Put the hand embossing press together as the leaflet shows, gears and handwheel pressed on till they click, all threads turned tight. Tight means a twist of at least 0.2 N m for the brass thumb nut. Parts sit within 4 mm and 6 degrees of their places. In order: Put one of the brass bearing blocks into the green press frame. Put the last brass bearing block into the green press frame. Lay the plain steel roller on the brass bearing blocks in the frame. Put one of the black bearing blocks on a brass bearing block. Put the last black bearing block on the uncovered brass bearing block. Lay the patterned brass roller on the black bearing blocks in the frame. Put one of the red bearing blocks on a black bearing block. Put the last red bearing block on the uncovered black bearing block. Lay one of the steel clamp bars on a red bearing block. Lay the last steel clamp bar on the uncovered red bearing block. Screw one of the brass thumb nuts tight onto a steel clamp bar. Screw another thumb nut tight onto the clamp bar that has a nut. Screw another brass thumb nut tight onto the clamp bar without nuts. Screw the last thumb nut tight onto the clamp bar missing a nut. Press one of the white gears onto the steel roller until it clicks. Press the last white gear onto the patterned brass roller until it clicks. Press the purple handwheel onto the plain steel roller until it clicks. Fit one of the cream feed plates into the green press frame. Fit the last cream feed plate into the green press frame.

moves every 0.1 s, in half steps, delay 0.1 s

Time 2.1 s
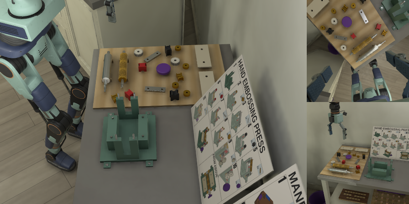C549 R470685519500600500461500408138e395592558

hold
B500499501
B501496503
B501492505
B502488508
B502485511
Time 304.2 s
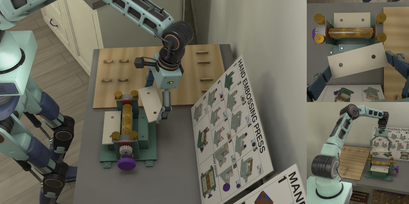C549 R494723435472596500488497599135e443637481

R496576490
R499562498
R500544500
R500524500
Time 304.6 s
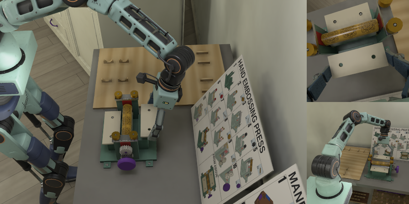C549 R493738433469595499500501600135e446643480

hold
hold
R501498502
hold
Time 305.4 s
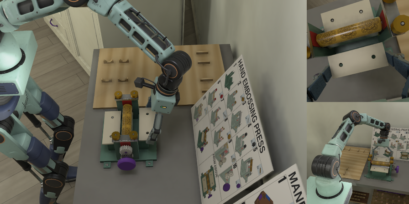C549 R489741433470595499499500600135e445640482

R489506502
R501512502
R501516502
R500512500
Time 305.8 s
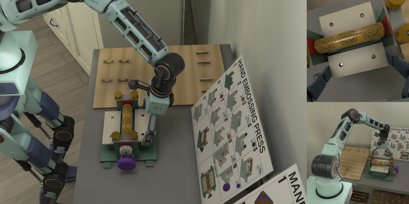C549 R487743433470595499499501600135e445640483

hold
hold
R500502500499498498510
hold
R500500500500500500500
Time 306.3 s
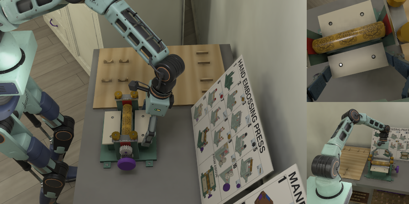C549 R487744433471596499499501600138e445640483

hold
hold
R500500500
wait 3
R506478500
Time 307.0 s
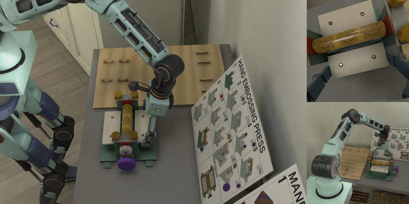C549 R487744433471596499499500600138e445640483

R514454501
R517430501
R513420499
R507408499
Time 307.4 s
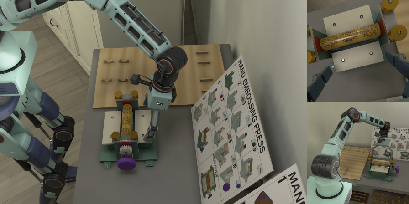C549 R490732433471596499499501600138e443636483

R503406500
R500408500
R500414500
R500430500
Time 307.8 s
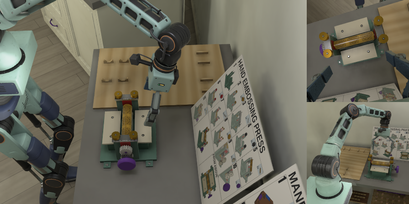C549 R491712433471596499499501600138e439629482

R500446500
R500470500
hold
hold
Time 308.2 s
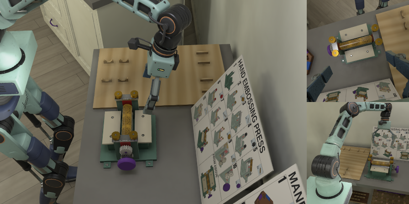C549 R491702433471596499499501600138e437627481

hold
hold
hold
hold
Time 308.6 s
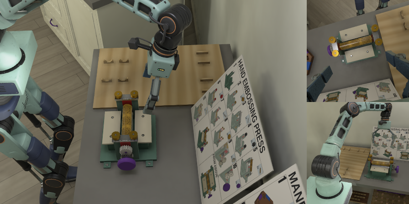C549 R490702433471596499499501600138e438627481

hold
hold
hold
hold
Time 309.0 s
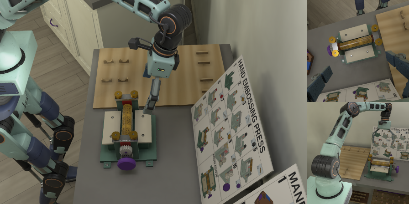C549 R491702433471596499499500600138e438627481

hold
hold
hold
hold
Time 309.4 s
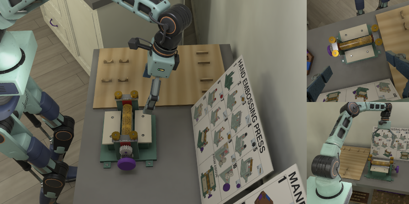C549 R491702433471596499499500600138e438627481

done
